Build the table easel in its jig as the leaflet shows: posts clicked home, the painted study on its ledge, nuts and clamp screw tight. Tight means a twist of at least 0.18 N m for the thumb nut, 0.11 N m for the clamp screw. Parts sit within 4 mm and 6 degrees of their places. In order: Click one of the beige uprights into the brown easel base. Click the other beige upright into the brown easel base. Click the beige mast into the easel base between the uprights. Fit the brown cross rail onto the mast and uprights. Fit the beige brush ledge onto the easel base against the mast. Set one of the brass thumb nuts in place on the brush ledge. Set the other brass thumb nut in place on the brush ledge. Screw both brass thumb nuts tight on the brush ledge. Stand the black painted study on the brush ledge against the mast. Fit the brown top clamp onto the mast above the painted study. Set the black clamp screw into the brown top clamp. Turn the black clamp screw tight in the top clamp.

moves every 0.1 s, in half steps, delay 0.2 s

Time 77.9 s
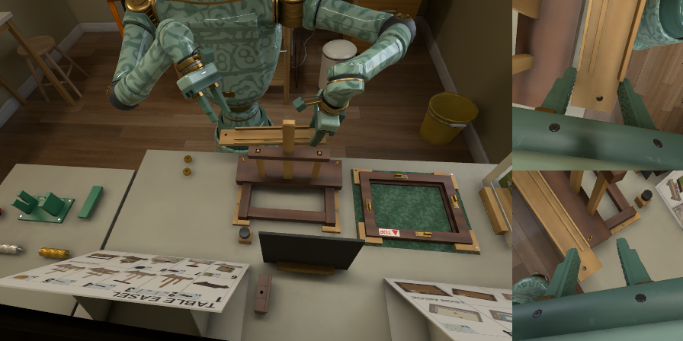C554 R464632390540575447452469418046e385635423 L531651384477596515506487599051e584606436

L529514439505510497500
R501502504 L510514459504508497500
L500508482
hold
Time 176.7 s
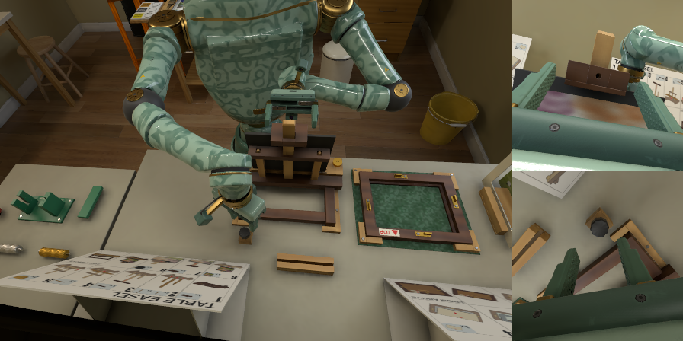C554 R477656324501600501420500559047e424605373 L509617366489477403401500511097e586639412

hold
R500500502
R498508502
R498520500
R496538501500500502500
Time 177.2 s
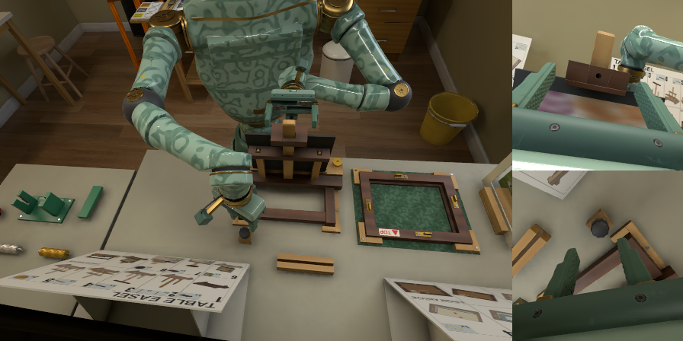C554 R477656324501600500420501559047e424605373 L509617366489477403401500511097e586639412

R496554501
R496562501
R498560500
R498548502
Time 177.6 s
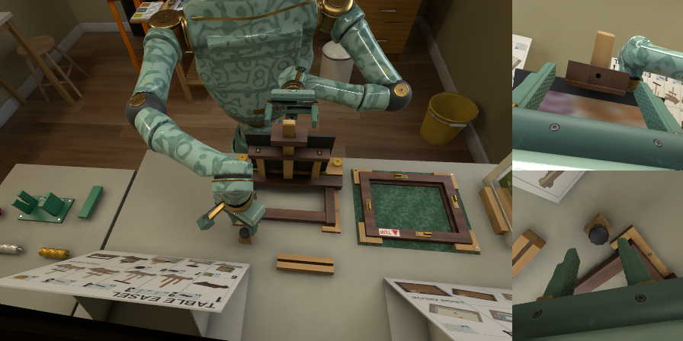C554 R476664324500600500420500560047e424609374 L509617366489477403401500511097e586639412

R500534502
R500518500
R500506500
hold
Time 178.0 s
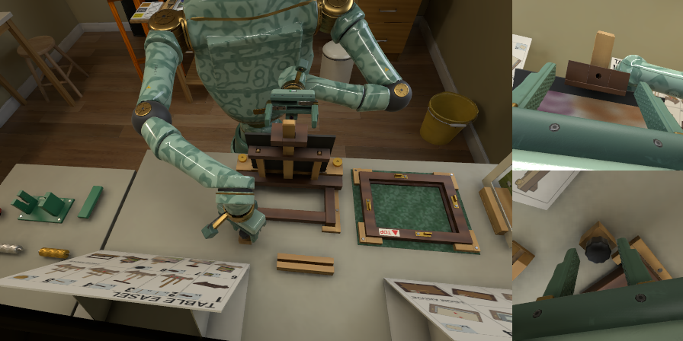C554 R475674324499600500420499560047e425615374 L509617366489477403401500511097e586639412

hold
R496498501
R494498499
hold
hold
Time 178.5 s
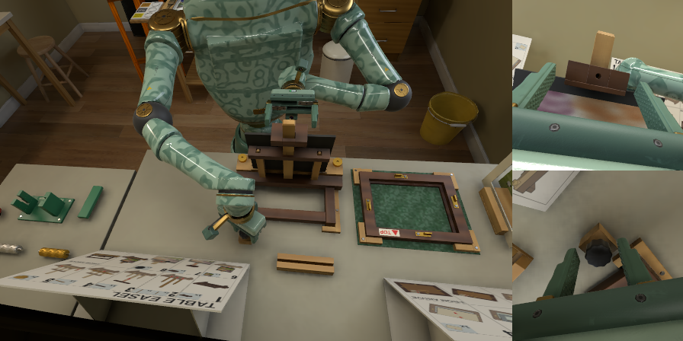C554 R475675323499600500420500560047e425615374 L509617366489477403401500511097e586639412

R500500502
hold
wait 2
R500498500500500500460
R500498500500500500460
